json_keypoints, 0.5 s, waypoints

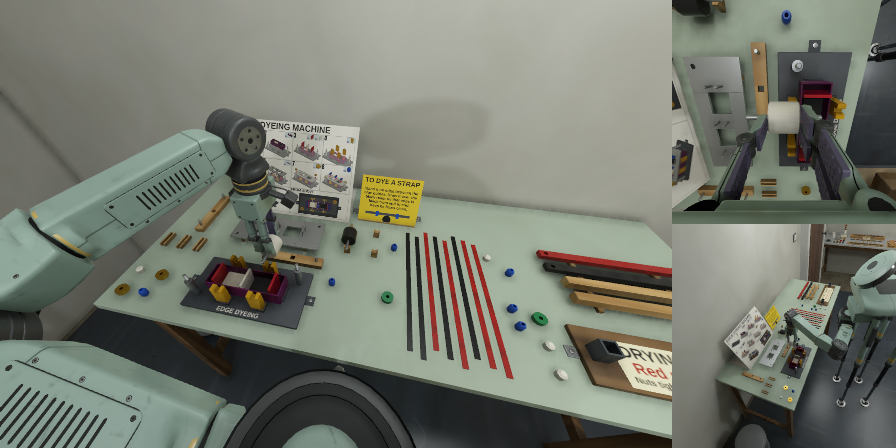R 626 88 147, 0 -1 -100, -94 35 -1, 39. Base. Camera 237 -12 552, 71 -11 -70, -15 -99 0
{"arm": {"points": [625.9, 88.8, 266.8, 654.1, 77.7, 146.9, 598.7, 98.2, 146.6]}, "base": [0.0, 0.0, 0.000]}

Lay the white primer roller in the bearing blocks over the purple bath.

{"arm": {"points": [604.9, 195.8, 252.2, 628.6, 187.0, 132.3, 581.9, 204.2, 132.2]}, "base": [0.0, -0.1, 0.000]}
